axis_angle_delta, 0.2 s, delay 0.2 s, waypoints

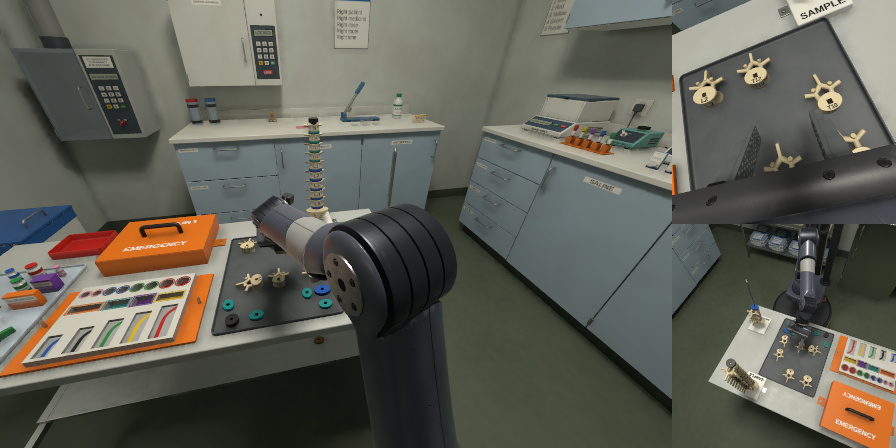R 635 149 101, 63 -6 -77, -9 -100 0, 56. Base. Head -12 32. Camera 28 135 540, 83 -18 -53, -21 -98 0

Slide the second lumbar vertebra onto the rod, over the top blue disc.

position: 6.8 7.7 -2.0; rotation: 0.13 -0.98 0.17 0.4
base: 0.0 0.0 0.0
